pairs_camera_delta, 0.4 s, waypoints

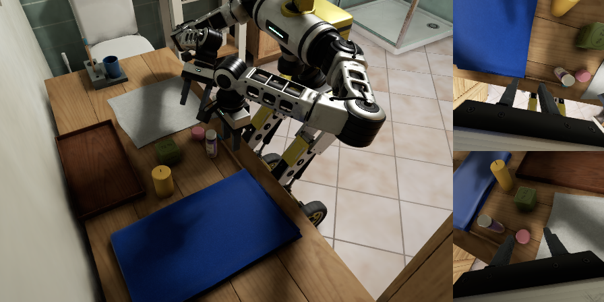R -108 -149 1079, -29 94 17, -88 -33 34, 60. L 12 -28 900, 1 68 73, -48 -64 61, 40. Base. Camera 794, -1 -69 -73

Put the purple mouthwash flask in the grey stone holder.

R: position x=+77 y=+44 z=-50 rotation rx=-4.3 ry=-9.3 rz=-6.2 | L: position x=+0 y=+0 z=+0
